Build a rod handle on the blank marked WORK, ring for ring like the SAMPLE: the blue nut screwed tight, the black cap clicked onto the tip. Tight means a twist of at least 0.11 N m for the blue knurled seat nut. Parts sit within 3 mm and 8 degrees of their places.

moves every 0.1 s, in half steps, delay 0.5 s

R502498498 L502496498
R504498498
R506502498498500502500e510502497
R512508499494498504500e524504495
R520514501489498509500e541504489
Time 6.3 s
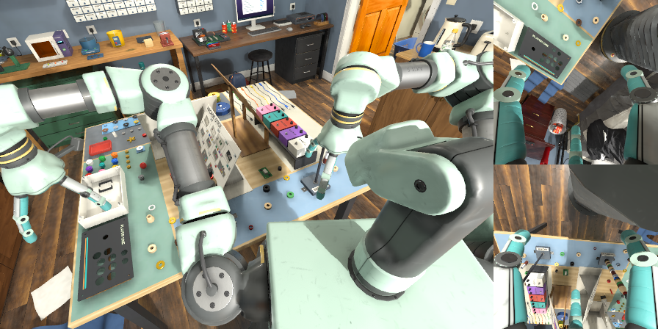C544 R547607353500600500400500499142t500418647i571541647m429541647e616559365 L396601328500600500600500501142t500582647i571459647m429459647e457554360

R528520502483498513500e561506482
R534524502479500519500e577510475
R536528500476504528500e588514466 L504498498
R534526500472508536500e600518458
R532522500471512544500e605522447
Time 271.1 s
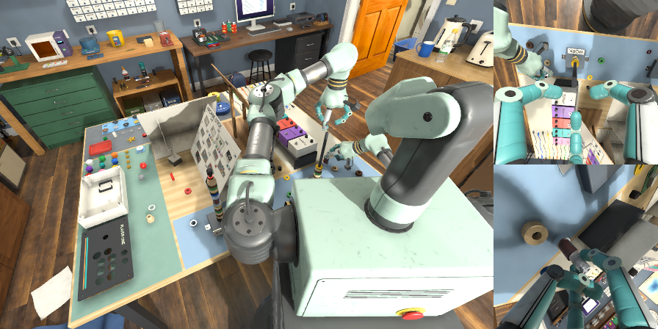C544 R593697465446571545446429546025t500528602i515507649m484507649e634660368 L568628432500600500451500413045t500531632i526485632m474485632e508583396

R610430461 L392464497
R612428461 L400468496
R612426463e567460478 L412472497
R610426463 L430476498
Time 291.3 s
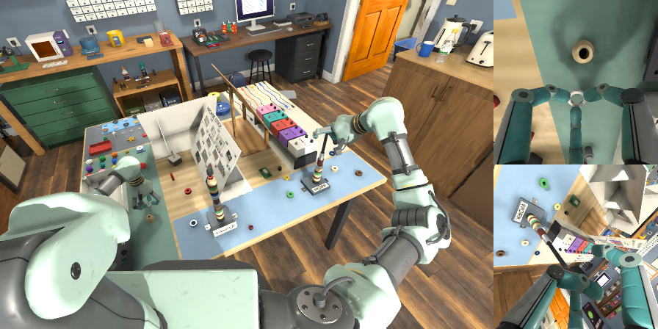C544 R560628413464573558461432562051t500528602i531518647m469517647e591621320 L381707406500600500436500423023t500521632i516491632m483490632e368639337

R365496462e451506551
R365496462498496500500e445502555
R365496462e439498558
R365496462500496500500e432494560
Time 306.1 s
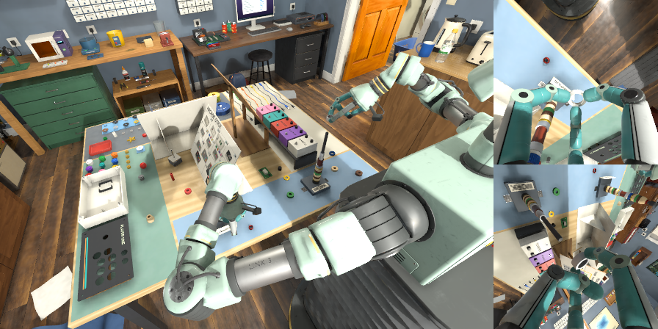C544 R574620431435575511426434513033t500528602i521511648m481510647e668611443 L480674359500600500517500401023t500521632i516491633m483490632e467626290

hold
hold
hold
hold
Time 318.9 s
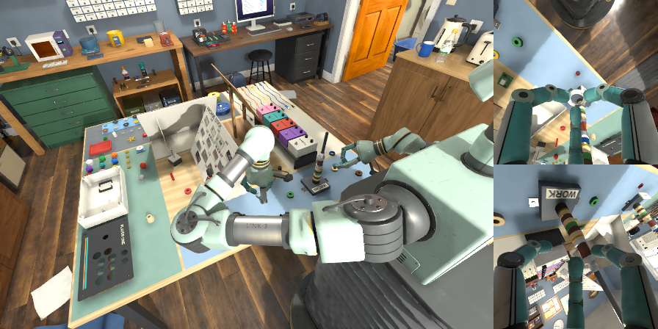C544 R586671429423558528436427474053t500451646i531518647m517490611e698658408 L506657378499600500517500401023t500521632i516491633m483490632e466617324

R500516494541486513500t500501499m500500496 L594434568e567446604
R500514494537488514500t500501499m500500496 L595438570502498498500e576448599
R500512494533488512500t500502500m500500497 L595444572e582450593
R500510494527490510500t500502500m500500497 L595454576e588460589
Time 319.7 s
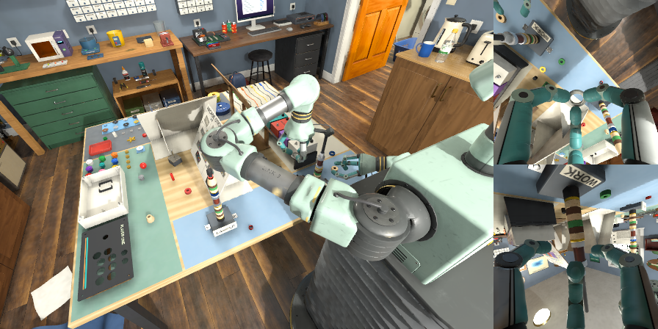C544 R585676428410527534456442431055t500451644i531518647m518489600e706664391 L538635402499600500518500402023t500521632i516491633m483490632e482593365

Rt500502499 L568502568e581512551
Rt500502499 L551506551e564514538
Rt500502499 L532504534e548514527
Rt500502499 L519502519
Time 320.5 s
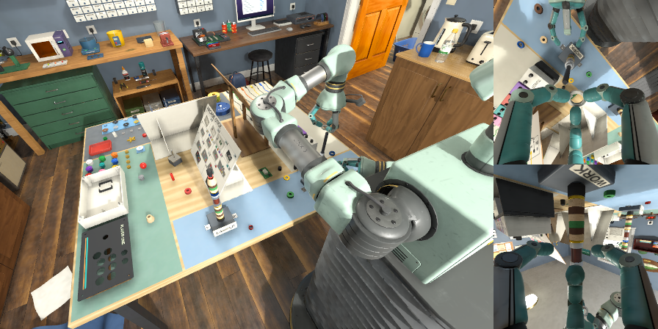C544 R585678427407518533463451421051t500455642i531518647m518489595e707665388 L568629430500600499518500402023t500521632i516491633m483490632e514588390

Rt500502499
Rt500502499
Rt500502499 L500498496
Rt500502499
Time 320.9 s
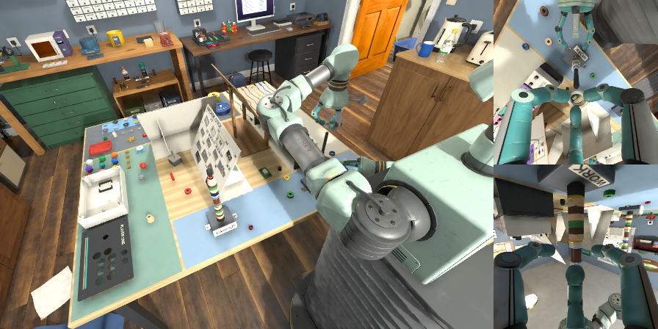C544 R585677427407518533463451421049t500459640i531518647m518489595e707665389 L570629433500600500518500402023t500521632i516491633m483490632e516589391

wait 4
R498498496 L496498496
hold
hold
R498498496 L498498496
hold
hold
R482498503t500499502
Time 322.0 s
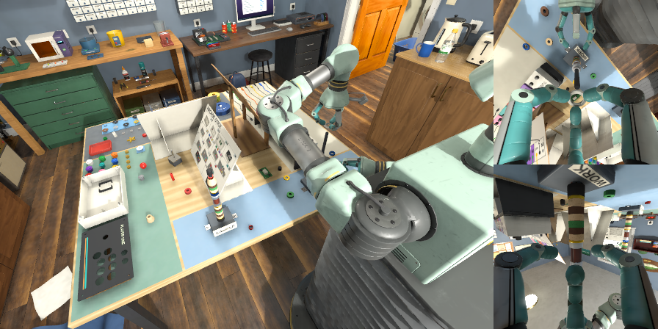C544 R585678427407518533463451421047t500462638i531518647m518489595e707665389 L570629433500600500518500402023t500521632i516491633m483490632e516589391

R463498510
R445496517
R437496520t500499501 Lt500495497i493502497
R441496518 L498498496
R451498515 Lt500496497i494501497m505504496
R468498508
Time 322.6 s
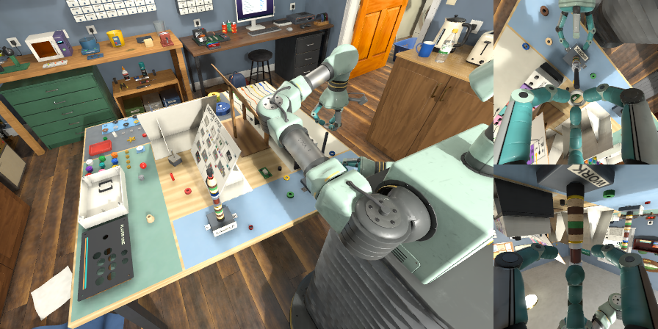C544 R583678427407518533463451421047t500462640i531518647m518489595e704667390 L570629433500600500518500402023t500521632i516491633m483490632e516589391

Lm506504496
Li495502496
hold
hold
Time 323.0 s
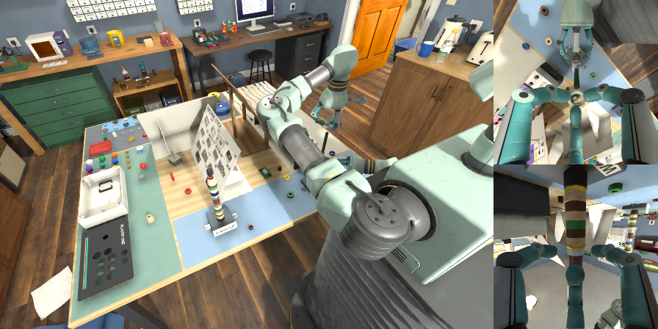C544 R573678431407517533463451421048t500460641i531518647m518489595e695670395 L570629433500600500518500402023t500521632i515491633m483490632e516589391

Rt500510498i492495502 Lt500496498i494503497
Rt500522497
Rt500521497i492495502 Li494504497
Ri489494499 Li494504496m507504496
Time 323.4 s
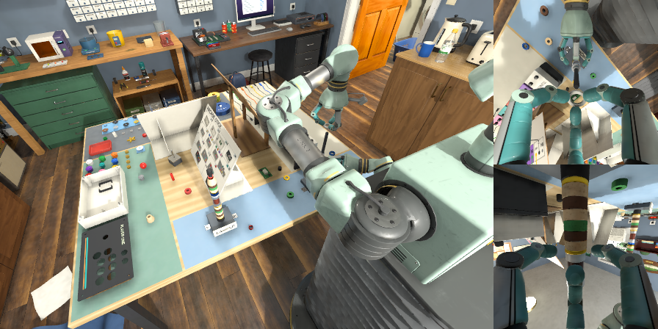C544 R570678432407518533463451421048t500460641i531518647m518489595e693671396 L570629433500600500518500402023t500521632i515490633m483490632e516589391

Rt500512496i488493498
Rt500515492i488492497
Rt500517492i487490496
Rt500517491
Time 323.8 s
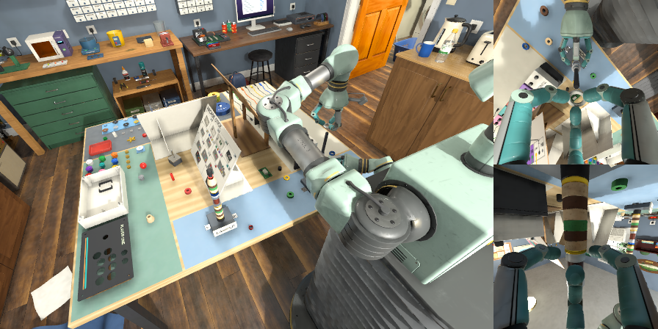C544 R570678432407518533463451421037t500471640i526515649m518489595e693671396 L570629433500600500518500402023t500521632i515490633m483490632e516589391

Rt500517491
hold
hold
R495478490 L500512494
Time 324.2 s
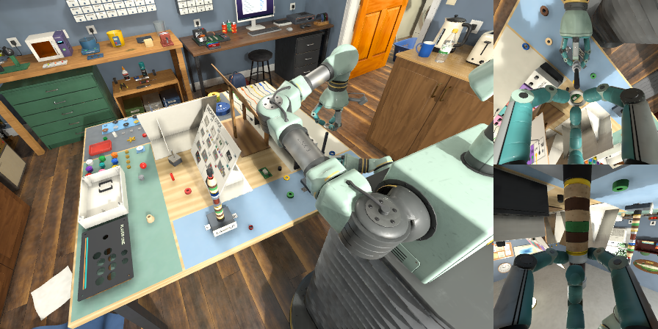C544 R571678433407518533462451421027t500481639i520515650m518489595e693671396 L570629433500600500518500402023t500521632i515490633m483490632e515589391

R495462490 L500528494
R493448490 L502538494
R493444490 L500534494500500500500
R493444490 L500530494
R495448490 L498528496i494505496
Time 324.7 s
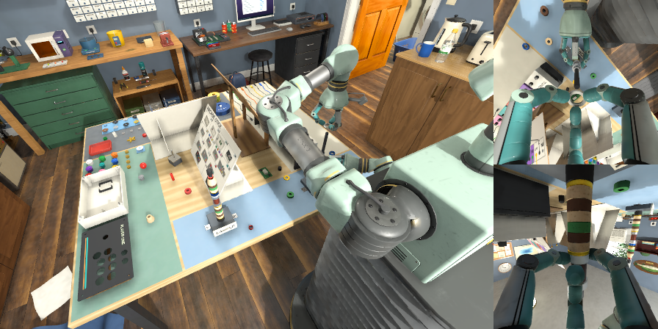C544 R571678433408518533462451421026t500483639i520516651m518489595e693671396 L570629433500600500518500402023t500521632i515490633m483490632e515589391

R495462490 L498536496
L498546496e504550502
L498550494e504558502
L500548496
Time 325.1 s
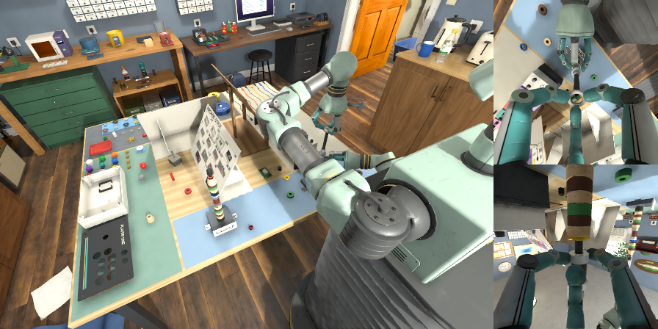C544 R571672433408518534462451421026t500483639i520516651m518489595e693669398 L570635432500600500518500402023t500521632i515490633m483490632e515593391

L500536498
L498522498
L496510498
L496504494
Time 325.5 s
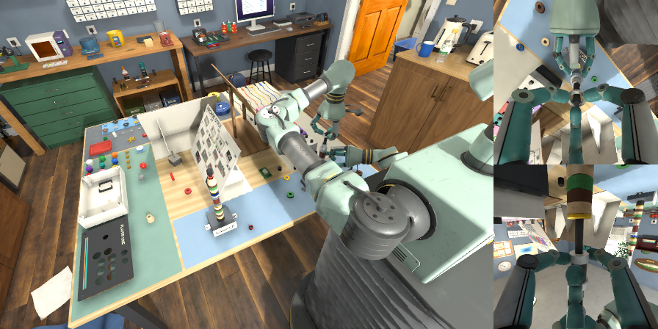C544 R571666433408518534462451421026t500483639i520516651m518489595e693667401 L570642432500600500518500402023t500521632i515491633m483490632e515598392

L496500492
L497500490
L500502492
L502502492
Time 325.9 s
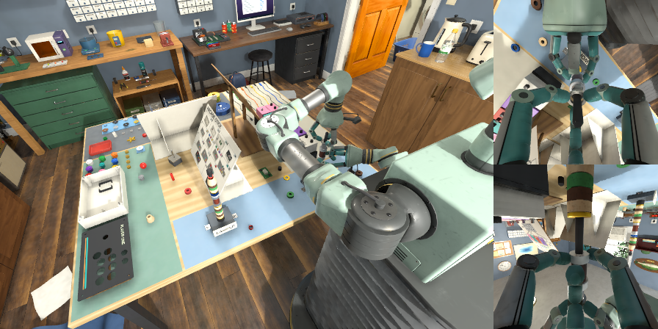C544 R571666433408518534462451421026t500484639i520516651m518489595e693667401 L570649433500600500518500402023t500521632i515491633m483490632e515606391

L502504492
L504504494
L502504496
L502504500
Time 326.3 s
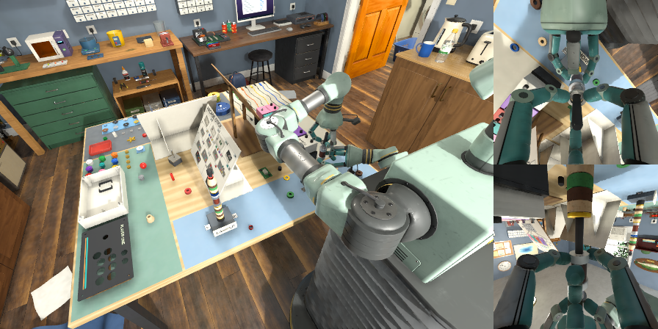C544 R571666433408518534462451421026t500484639i520517651m518489595e693667401 L570649433500600500518500402023t500521632i515490633m483490632e514606391

L498504500
L496506498
hold
L496500494
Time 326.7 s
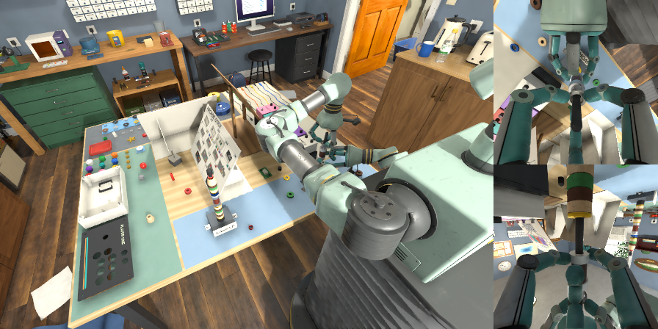C544 R571666433408518534462451421026t500484639i520517651m518489595e693667401 L570650432500600500518500402023t500521632i515490632m483490633e514606391

L496502492i494505496m507504495
L498504492
L498504494
L500506496
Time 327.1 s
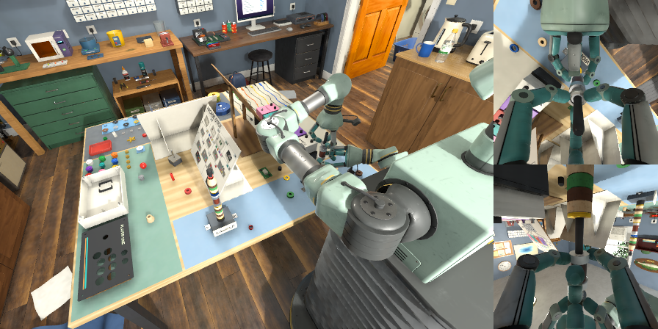C544 R571666433408518534462451421026t500484639i520516651m518489595e693667401 L570651433500600500518500402023t500521632i515491632m483490632e515607391

L500512496
L500520496
L500516494
hold
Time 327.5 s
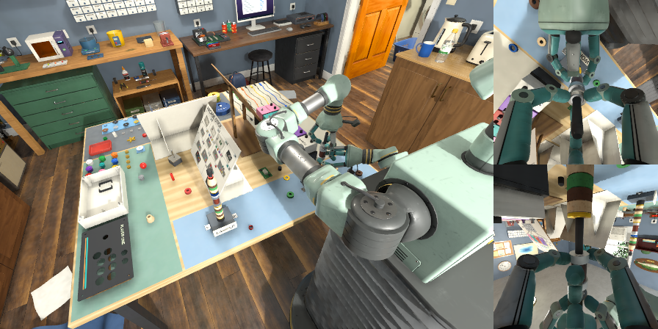C544 R571666433408518534462451421026t500484639i520516651m518489595e693667401 L570652432500600500518500402023t500522632i515491633m483490632e514608391

hold
hold
Lt500497499i497503498m503502498
Lt500501500i499500500m501500500
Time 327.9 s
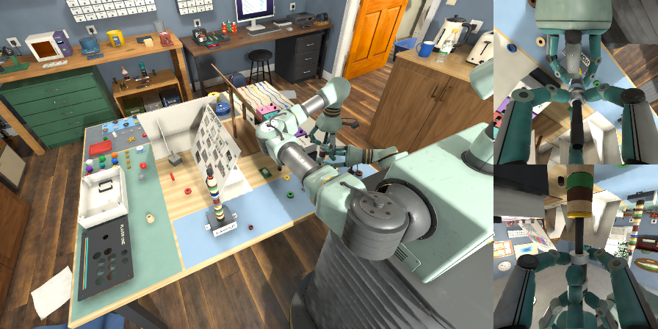C544 R571666433408518534462451421026t500484639i520516651m518489595e693667401 L570655432500600500518500402023t500522632i515491633m483491632e515610391

Lt500502500i501499500m499499500
Lt500503500i503498500m497498500
Lt500504500i504498500m496498500
Lt500507500i509495500m493496500
Lt500505500
hold
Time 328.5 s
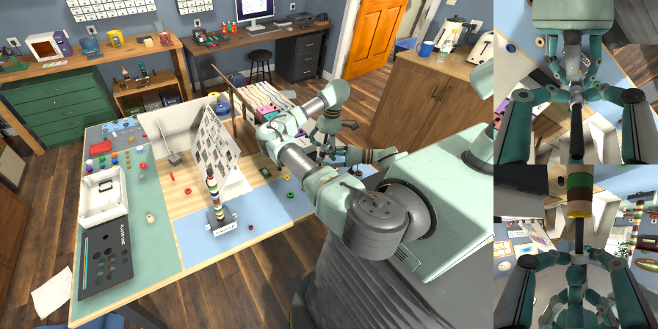C544 R571666433408518534462451421026t500484639i520516651m518489595e693667401 L570655432500600500518500402023t500522632i515491633m483491632e515611391

hold
hold
R493506488 L498476496
R493520488 L498454496e504470506
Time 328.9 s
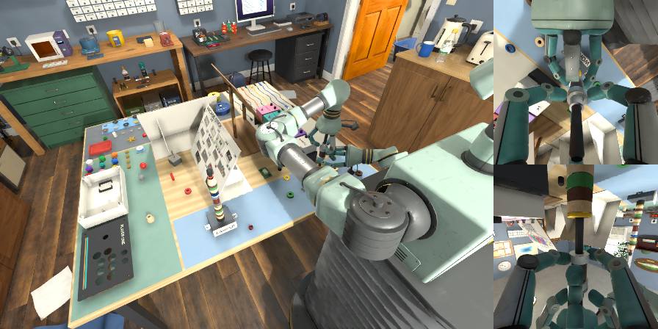C544 R571666433408518534462451421026t500484639i520516651m518489595e693667401 L570655432500600500518500402036t500528632i522488632m478487632e515611391

R495532488 L498426496e502446506
R495540488 L498408496e506430508
R493540488 L498398496e510418507
R493542488 L500400496
R495538488 L500414496
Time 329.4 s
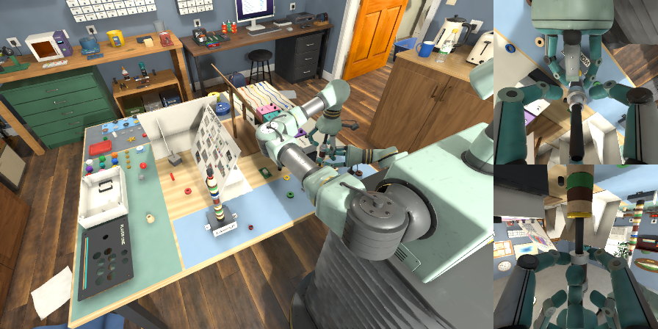C544 R571666433408518534462451421026t500484639i520517651m518489595e693667400 L570654432500600500518500402042t500530632i525486632m475486632e514608391

R495536488 L498434496
R495524488 L498458496
hold
hold
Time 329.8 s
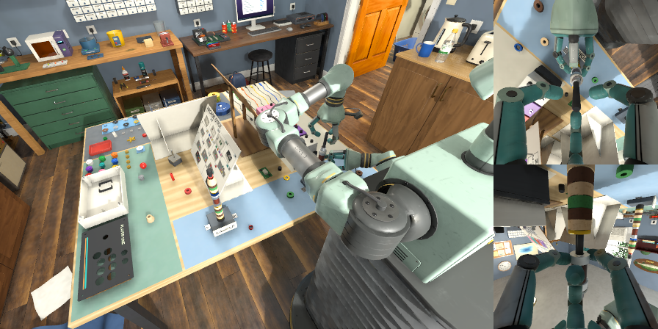C544 R571672433407518534462451421026t500484639i520517651m518489595e693669398 L570641432500600500518500402042t500530632i525486632m475486632e515599392

hold
hold
Rt500483502i511506500
Rt500481504i509502498
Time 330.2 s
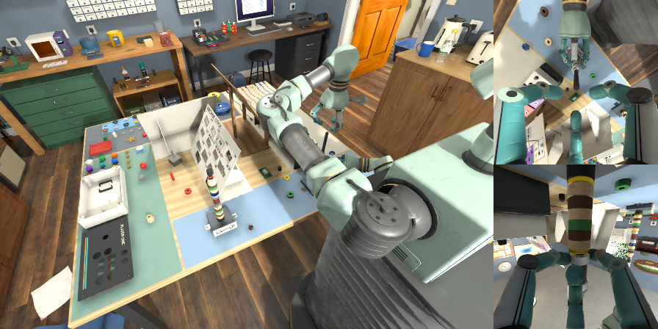C544 R571678433407518534462452421026t500484639i520517651m518489595e693670395 L570628432500600500518500402042t500530632i525486632m475486632e515587391

Rt500484502i511500498
Rt500484500i509501497
Rt500488500i503500498
Rt500494500
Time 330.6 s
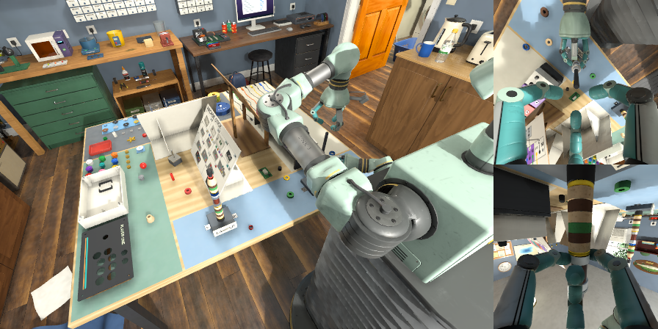C544 R571679433407518533462451421027t500482639i521517651m518489595e693670395 L570628432500600500518500402042t500530632i525486632m475486632e516587391

Rt500501500i499500499
L498498496
R498498496
Rt500501499
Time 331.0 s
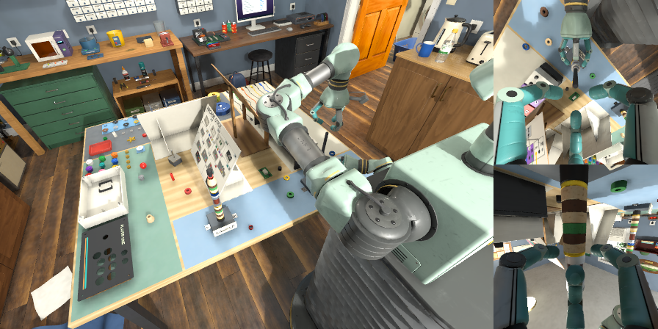C544 R570679432407518533463451421048t500461641i531518648m518489595e693671395 L570628432500600500518500402042t500530632i525486632m475486632e516587391

Rt500501499
hold
hold
R516496493
R533496486
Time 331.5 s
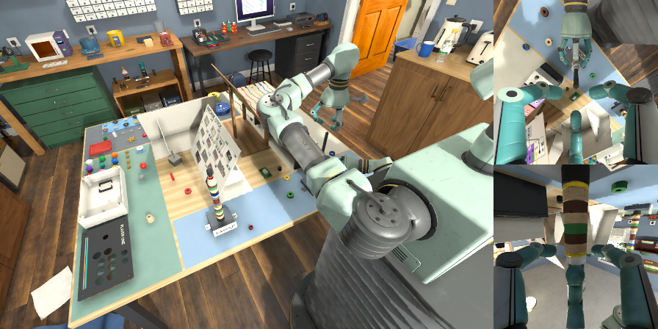C544 R570679432407518533463451421049t500459641i531518647m518489595e693671395 L570628432500600500518500402042t500530632i525486632m475486632e516587391

R553496479
R563496474
R559498474
R549498479
R529498486
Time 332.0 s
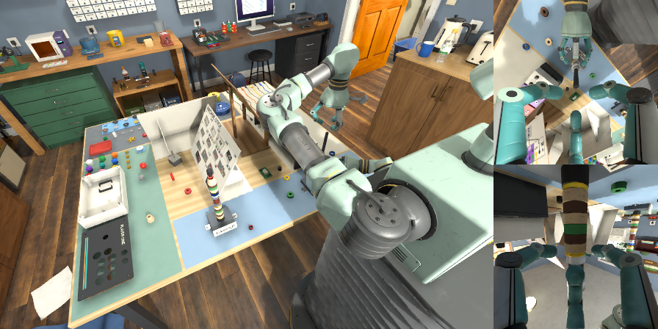C544 R572679431407518533463451422048t500460640i531518647m518489595e695670394 L570628432500600500518500402042t500530632i525486632m475486632e516587391

hold
hold
hold
hold
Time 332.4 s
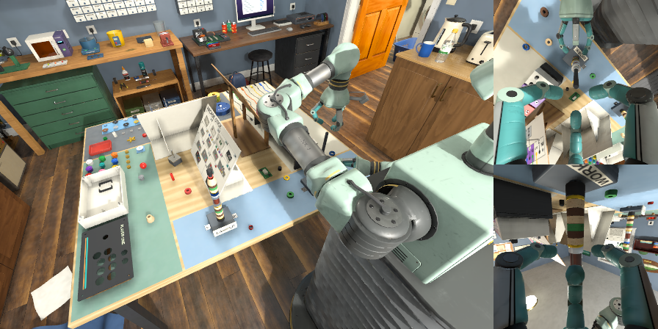C544 R583679428407518533463451422048t500460640i531518647m518489595e705666389 L570628432500600500518500402042t500530632i525486632m475486632e516587391

Rm500501501
Rt500494504i506503502m496503516
Rt500483507i519511504m473516545
Rt500468507i531518502m436537553
Rt500468503i532518498m425543535
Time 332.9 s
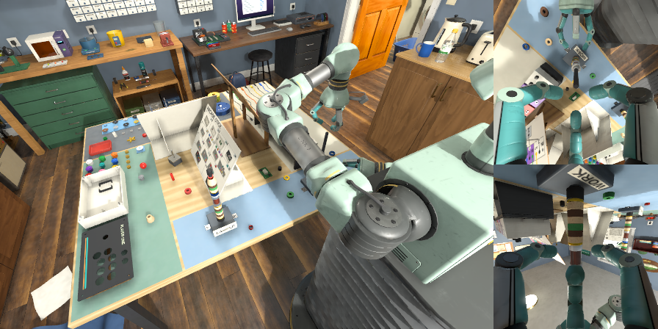C544 R584679427407518533463451421048t500460640i531518647m518489595e706665388 L570628432500600500518500402042t500530632i525486632m475486632e516587391

Rt500477499i522512496m437536508
Rt500489498i511506496m465520494
hold
hold
R498486498496504496500t500505500i497498500m502499499
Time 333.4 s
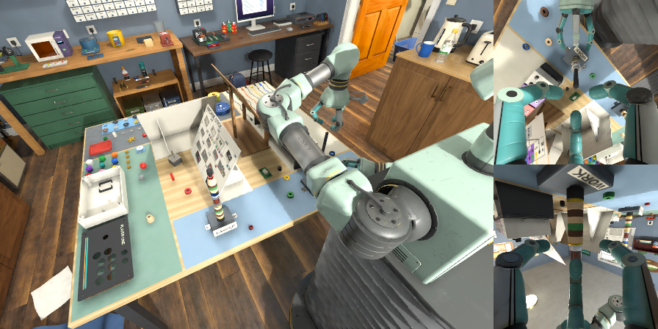C544 R584679427407518533463451421087t500434649i555532651m478513648e706665388 L570628432500600500518500402042t500530632i525486632m475486632e516587391

R500476500491506491500t500513500i489494500m510494500
R500468504485510485500t500513500m510494500
R503470510481514479500t500509499i491495499m509495499e486494537
R505478522476518475500t500506500i491495500m509495500
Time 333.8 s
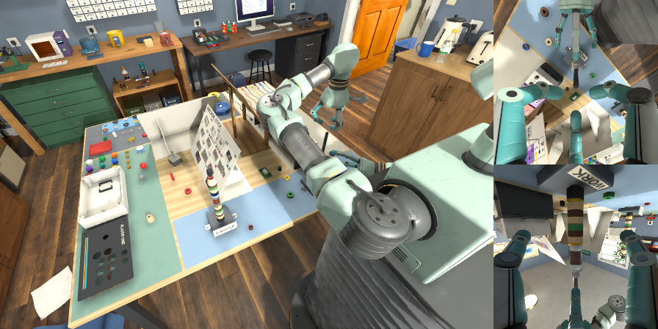C544 R584679427407518533463451421142t500418647i570540647m432539648e706665388 L570628432500600500518500402042t500530632i525486632m475486632e516587391

R510490533472520472500t500504500i490494500m510494500
R515504545470520470500t500505500i489494500m511494500
R517518555470520470500t500507500i490494500m510494500
R518526561472522470500t500508500i490494500m510494500
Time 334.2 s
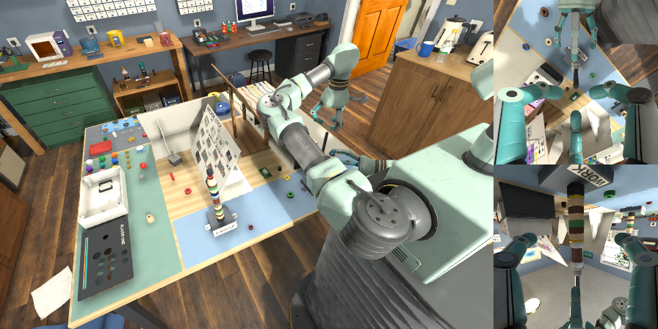C544 R584676427409523535458449425125t500430647i561535647m439535647e706664390 L570628432500600500518500402042t500530632i525486632m475486632e516587391

R518530565472522468500t500508500i490494498m510494497
R518530565470522468500t500508500i490494494m510494493
R518530565470522468500t500509500i490494490m511494489
R518530565470522470500t500509499i489494488m511494489
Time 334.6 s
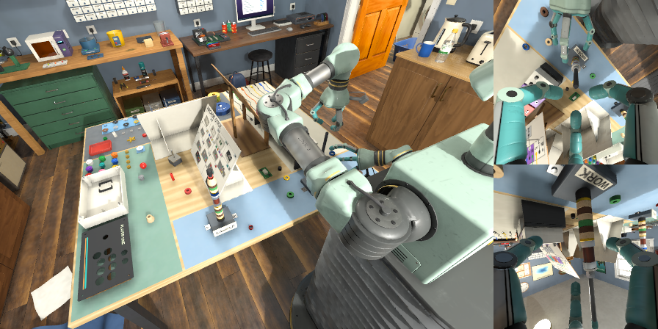C544 R586675433418542539442446439102t500437647i550529647m451528647e702663398 L570628432500600500518500402042t500530632i525486632m475486632e516587391

R518530565470520470500t500511493i496498494m504498494
R518530565470520470500t500512490i497498496m503498497
R518530565470520468500t500513488i498499499
R516530565470522468500t500510496i497498498m503498498
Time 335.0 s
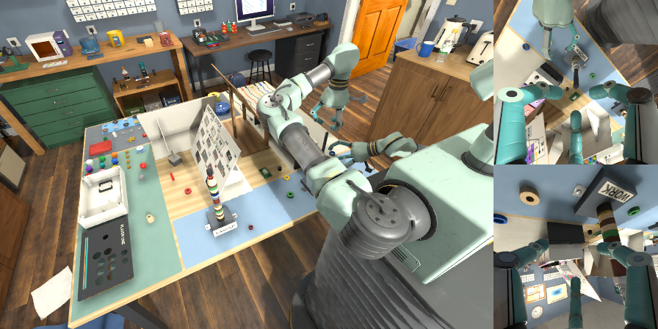C544 R590681444433563540426449457075t500447647i537521644m464521643e697659409 L570628432500600500518500402042t500530632i525486632m475486632e516587391

R518532567470522468500t500508499i488493493m512493493
R518532567470522470500t500497501i499500500m501500500
R518530567472522470500t500499497m497502502
R518530565472520470500t500499498i502501502m498501502
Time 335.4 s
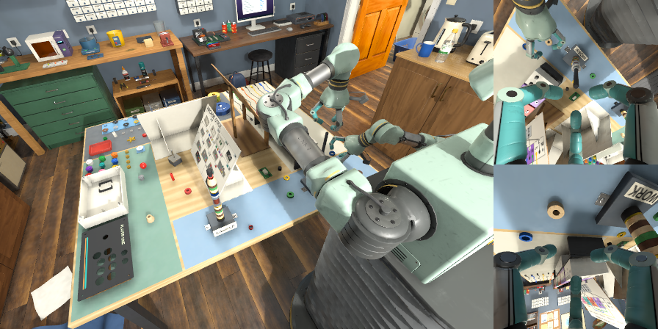C544 R594687456451580534413457475052t500461641i528516634m473516633e689654419 L570628432500600500518500402042t500530632i525486632m475486632e516587391

R516530565472520470500t500502498i503501501m497502501
R516528559474520472500t500501499
R513524549478518475500
R510516535483512483500
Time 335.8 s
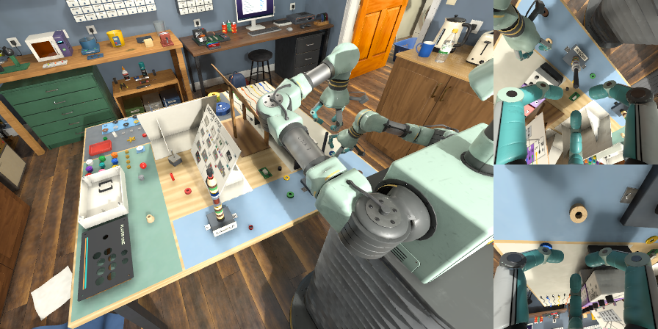C544 R597694468471593523404471494034t500471636i520512630m480511629e679649427 L570628432500600500518500402042t500530632i525486632m475486632e516587391

R507510524489508489500
R505504514494506492500
R502502508
hold
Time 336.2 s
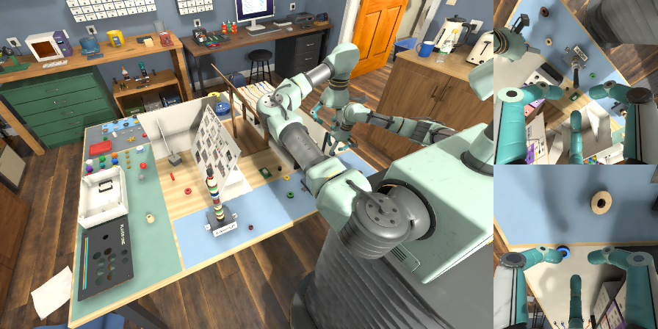C544 R601700479490599509401489509042t500471633i525514632m475514632e665644434 L570628432500600500518500402042t500530632i525486632m475486632e516587391

R500498500500500498500
hold
hold
R500496496
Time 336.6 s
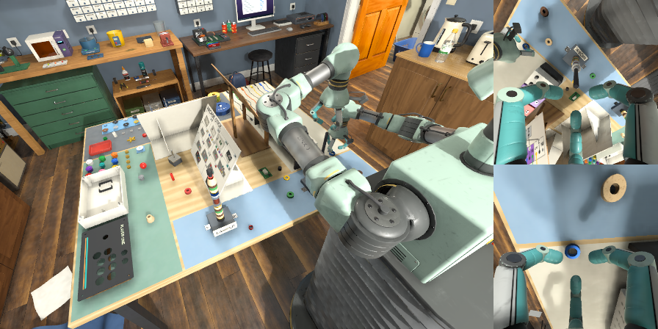C544 R603703485499600500401499516043t500471633i526514633m475515632e655641436 L570628432500600500518500402042t500530632i525486632m475486632e516587391

hold
hold
hold
R502514498
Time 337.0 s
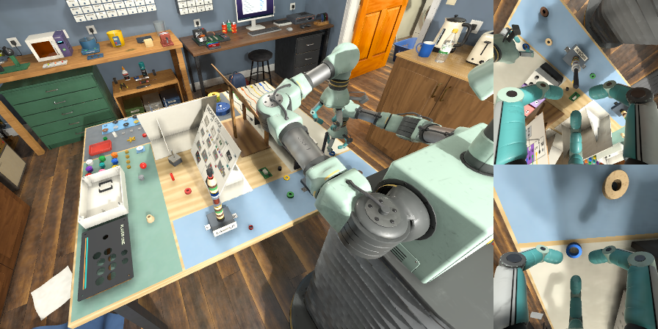C544 R603703485500600500401500517043t500471633i526514633m475515632e654641436 L570628432500600500518500402042t500530632i525486632m475486632e516587391

R502534498
R502546498
R502546498
R500536498
R500526496
R500514496
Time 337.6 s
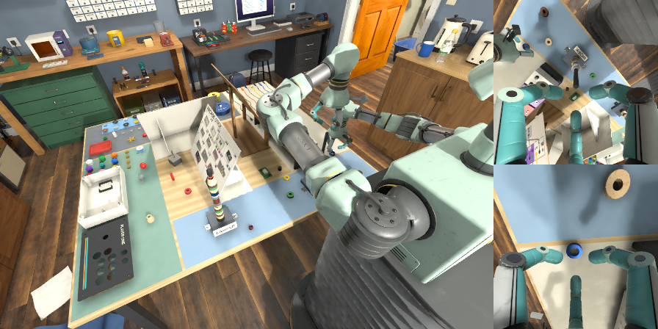C544 R603706485500600500401500516043t500471633i526514633m475515632e654642436 L570628432500600500518500402042t500530632i525486632m475486632e516587391

hold
hold
hold
hold
